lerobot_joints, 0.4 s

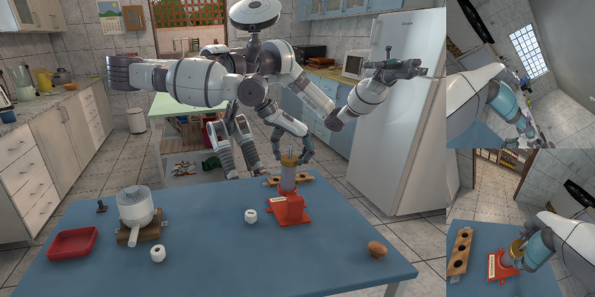R joints 139 67 -112 114 95 -47 7, 685 -249 1012, -5 4 -100, 77 64 -1, 47, tips 22 24 153, 34 91 154, 9 91 154. L joints 62 32 -10 115 83 -40 69, 737 105 1263, 1 -99 17, -100 -2 -8, 119, tips 21 14 152, 30 -130 154, 6 -130 154. Torso joints 418. Camera 1193 -757 1388, -80 42 -44, 49 87 -5
{"right_j1.pos": 138.7, "right_j2.pos": 66.7, "right_j3.pos": -112.2, "right_j4.pos": 114.1, "right_j5.pos": 94.9, "right_j6.pos": -46.8, "right_j7.pos": 7.4, "right_grip.pos": 39, "right_thumb_x.pos": 21.5, "right_thumb_y.pos": 23.9, "right_thumb_z.pos": 153.1, "right_index_x.pos": 34.4, "right_index_y.pos": 91.4, "right_index_z.pos": 154.5, "right_middle_x.pos": 8.9, "right_middle_y.pos": 90.8, "right_middle_z.pos": 153.9, "left_j1.pos": 61.9, "left_j2.pos": 31.5, "left_j3.pos": -9.8, "left_j4.pos": 114.8, "left_j5.pos": 83.3, "left_j6.pos": -40.2, "left_j7.pos": 68.9, "left_grip.pos": 100, "left_thumb_x.pos": 21.4, "left_thumb_y.pos": 13.5, "left_thumb_z.pos": 151.9, "left_index_x.pos": 29.9, "left_index_y.pos": -129.6, "left_index_z.pos": 153.6, "left_middle_x.pos": 5.8, "left_middle_y.pos": -130.1, "left_middle_z.pos": 154.5, "t1.pos": 417.8}

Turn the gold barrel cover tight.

{"right_j1.pos": 139.7, "right_j2.pos": 65.8, "right_j3.pos": -112.9, "right_j4.pos": 122.0, "right_j5.pos": 67.2, "right_j6.pos": -56.4, "right_j7.pos": 56.3, "right_grip.pos": 27, "right_thumb_x.pos": 25.4, "right_thumb_y.pos": 61.6, "right_thumb_z.pos": 141.9, "right_index_x.pos": 31.6, "right_index_y.pos": 71.4, "right_index_z.pos": 149.7, "right_middle_x.pos": 8.4, "right_middle_y.pos": 72.8, "right_middle_z.pos": 148.1, "left_j1.pos": 62.0, "left_j2.pos": 31.5, "left_j3.pos": -9.8, "left_j4.pos": 114.8, "left_j5.pos": 83.3, "left_j6.pos": -40.2, "left_j7.pos": 68.8, "left_grip.pos": 100, "left_thumb_x.pos": 21.3, "left_thumb_y.pos": 13.5, "left_thumb_z.pos": 151.9, "left_index_x.pos": 30.0, "left_index_y.pos": -129.5, "left_index_z.pos": 153.6, "left_middle_x.pos": 5.8, "left_middle_y.pos": -130.1, "left_middle_z.pos": 154.5, "t1.pos": 417.8}
